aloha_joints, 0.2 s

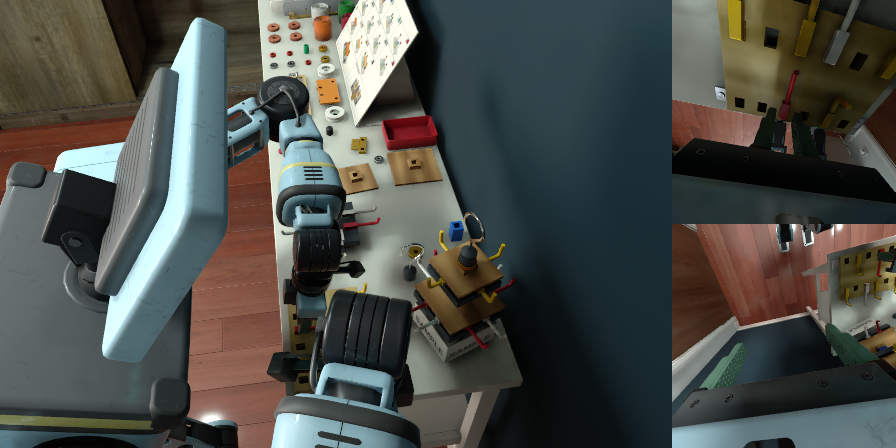R joints 154 44 -95 112 -55 100 -110, 388 -189 1182, 0 0 -100, 0 100 0, 110. L joints 118 40 -104 130 94 -80 -92, 323 142 901, -17 0 -98, 0 -100 0, 23. Torso joints 424. Base. Camera 342 -451 1837, 6 66 -75, 99 -13 -3
[2.051, 0.698, -1.808, 2.272, 1.644, -1.393, -1.600, 0.21, 2.688, 0.768, -1.661, 1.955, -0.966, 1.742, -1.924, 1.00, 0.424, 0.000, 0.000, 0.000]

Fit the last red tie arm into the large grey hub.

[2.014, 0.691, -1.830, 2.258, 1.593, -1.374, -1.600, 0.21, 2.689, 0.768, -1.660, 1.956, -0.966, 1.742, -1.924, 1.00, 0.424, 0.000, 0.000, 0.000]
